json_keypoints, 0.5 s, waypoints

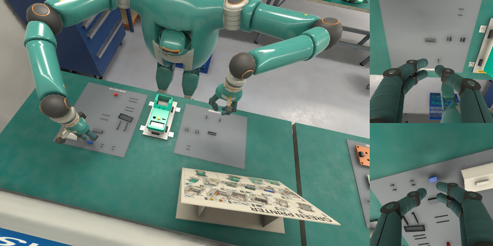R 607 -242 51, -1 2 -100, -20 -98 -2, 16, tips 0 -17 146, 12 16 146, -12 16 147. L 411 262 168, 0 0 -100, 0 -100 0, 12, tips 0 15 146, 12 -14 147, -12 -14 147. Base. Camera 815 156 761, -46 -3 -89, -21 98 8
{"right": {"points": [607.4, -243.9, 170.8, 610.2, -223.9, 51.1, 602.9, -259.6, 50.6], "thumb": [0.0, -17.3, 145.5], "index": [11.5, 16.4, 146.2], "middle": [-11.5, 16.3, 146.5]}, "left": {"points": [411.3, 262.1, 288.4, 411.1, 245.6, 168.4, 411.0, 277.5, 168.3], "thumb": [0.0, 14.9, 145.5], "index": [11.5, -14.1, 146.7], "middle": [-11.5, -14.0, 146.6]}, "base": [0.0, 0.0, 0.000]}

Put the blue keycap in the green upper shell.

{"right": {"points": [611.9, -251.4, 163.7, 615.4, -231.1, 44.1, 607.8, -267.2, 43.4], "thumb": [0.0, -17.2, 145.6], "index": [11.5, 16.3, 146.3], "middle": [-11.5, 16.4, 146.5]}, "left": {"points": [411.3, 262.0, 288.1, 411.1, 245.4, 168.2, 410.9, 277.4, 168.0], "thumb": [0.0, 14.8, 145.4], "index": [11.5, -14.4, 147.0], "middle": [-11.5, -13.5, 146.7]}, "base": [0.0, -0.1, 0.000]}
